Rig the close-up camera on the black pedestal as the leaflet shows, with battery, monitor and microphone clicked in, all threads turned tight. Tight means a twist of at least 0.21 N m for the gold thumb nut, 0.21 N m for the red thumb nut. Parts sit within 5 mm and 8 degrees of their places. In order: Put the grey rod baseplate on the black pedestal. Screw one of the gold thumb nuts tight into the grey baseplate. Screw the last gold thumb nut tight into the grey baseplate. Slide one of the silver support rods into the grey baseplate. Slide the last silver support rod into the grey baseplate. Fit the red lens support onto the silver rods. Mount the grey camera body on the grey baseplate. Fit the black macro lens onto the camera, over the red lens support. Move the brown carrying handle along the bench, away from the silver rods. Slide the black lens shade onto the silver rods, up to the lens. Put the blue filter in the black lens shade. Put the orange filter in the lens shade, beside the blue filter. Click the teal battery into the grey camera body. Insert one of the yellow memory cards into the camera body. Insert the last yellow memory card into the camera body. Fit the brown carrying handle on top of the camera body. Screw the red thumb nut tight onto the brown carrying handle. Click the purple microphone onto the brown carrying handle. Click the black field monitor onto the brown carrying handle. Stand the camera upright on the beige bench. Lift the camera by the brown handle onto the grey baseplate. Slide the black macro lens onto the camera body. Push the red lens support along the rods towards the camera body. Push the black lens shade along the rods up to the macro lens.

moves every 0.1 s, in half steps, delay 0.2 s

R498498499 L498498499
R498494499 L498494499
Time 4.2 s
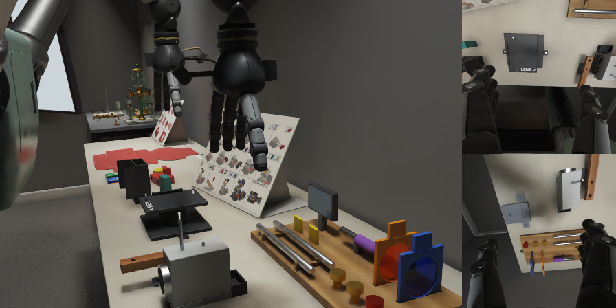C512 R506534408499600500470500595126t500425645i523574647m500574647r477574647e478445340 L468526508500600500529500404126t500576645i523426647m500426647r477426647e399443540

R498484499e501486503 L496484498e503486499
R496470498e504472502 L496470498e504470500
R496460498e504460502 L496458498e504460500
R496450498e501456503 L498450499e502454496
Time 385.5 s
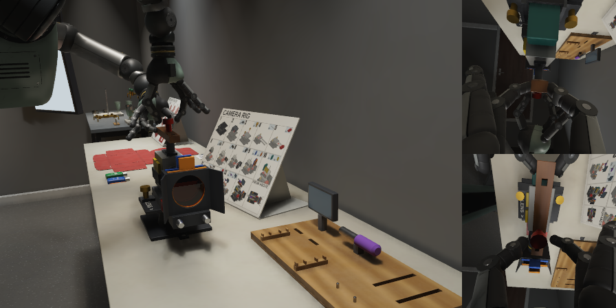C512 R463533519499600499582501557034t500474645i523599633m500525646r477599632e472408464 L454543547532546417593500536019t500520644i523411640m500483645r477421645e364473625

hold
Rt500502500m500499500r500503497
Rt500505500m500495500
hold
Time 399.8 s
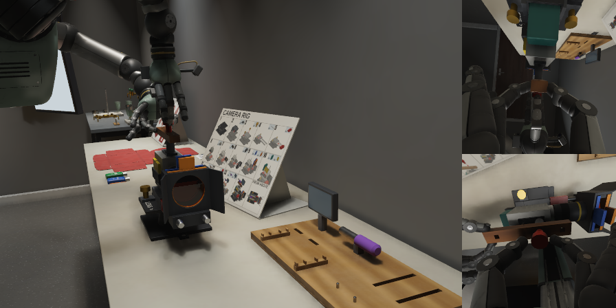C512 R463534520499600499549500413034t500473645i523602629m500525647r477602629e481415462 L454543547532546417593500536019t500519644i523411640m500483646r477422645e364473625

R500500497502398501500
R500498497500396500500
R498498496500396500500
R498498496500402500500e481486507
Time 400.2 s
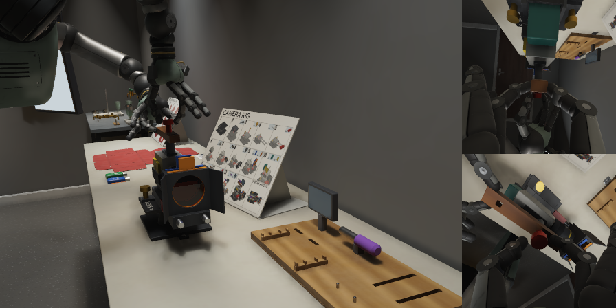C512 R463534520499600499596501474034t500473645i523602629m500525647r477603629e477412463 L454543547532546417593500536019t500519644i523411640m500483646r477422645e364473625

R498500496500438500500
R500500497502478501500
hold
hold
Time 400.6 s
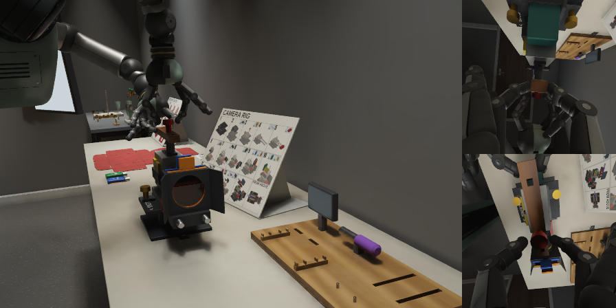C512 R462534519499600499595501530034t500473645i523602629m500525647r477603629e474410463 L454543547532546417593500536019t500519644i523411640m500483646r477422645e364473625

R500498497t500502500m500498500
Rt500505500m500495500
R500498497501502498500
Rt500505500m500495500
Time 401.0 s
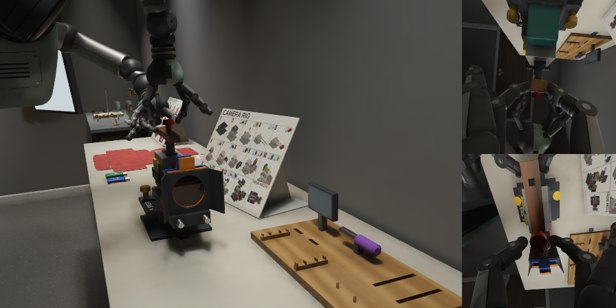C512 R463534520499600499595501530033t500474645i523602629m500524646r477603629e474410463 L454543547532546417593500536019t500519644i523411640m500483646r477422645e364473624

R500498497500502500500t500501500m500495500
R500498497500510500500t500501500m500499500
R500500497500546500500t500518493i500498502m500476489r500497503
R498500496500586500500t500533483i500495504m500456471r500494505
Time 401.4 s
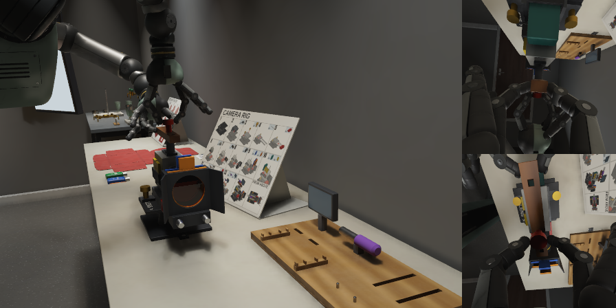C512 R463533520499600500596501526026t500476645i523602629m500519647r477603629e475410463 L454543547532546417593500536019t500519644i523411640m500483646r477422645e364473624

R498500496500606500500t500542473i500494505m500446455r500494505e517516499
R498498496500606500500t500540474i500494505r500494505
R498498496500608500500i500494505r500494505
R498498496500608500500i500493505r500493505e518518497
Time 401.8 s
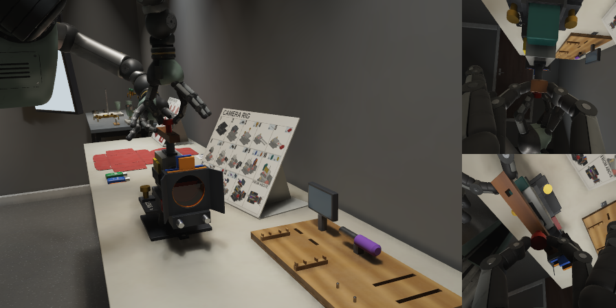C512 R463534520499600499594500465020t500480644i523597633m500518646r477597633e478413462 L454543547532546417593500536019t500519644i523411640m500483646r477422645e364473625

R497496497500608500500i500493504r500493505
R497496497500610500500i500493504m500446455r500494504
R497498497502610501500t500539476i500493504r500494504e517518496
R497498497503606500500i500493504
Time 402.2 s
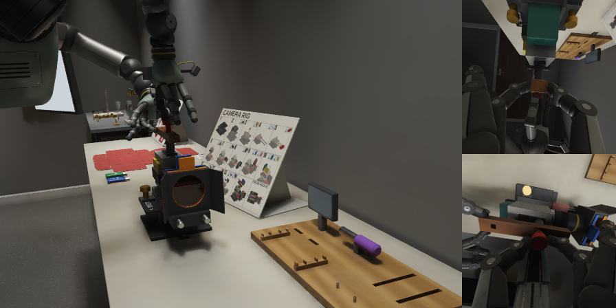C512 R463534519500600499538499408020t500480644i523589639m500518646r477590639e483417461 L454543547532546417593500536019t500519644i523411640m500483646r477422645e364473625

R496496499501608498500i500493504
R497496500500608500500i500493503
R497498500502608501500e514518496
R497498500503610500500
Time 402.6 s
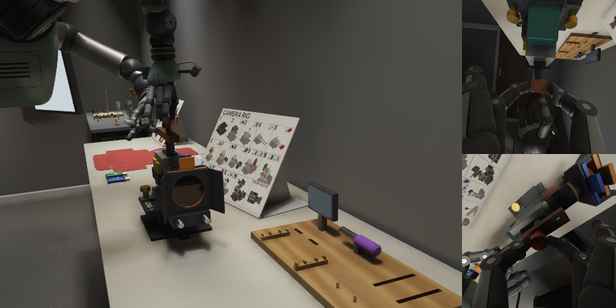C512 R463534519500600499459499409020t500480644i523582643m500518646r477585642e486421461 L454543547532546417593500536019t500519644i523411640m500483646r477422645e364473624

R497496500501610498500
R499498502501608498500e513518501
R499498502501608498500
R499498502501606498500
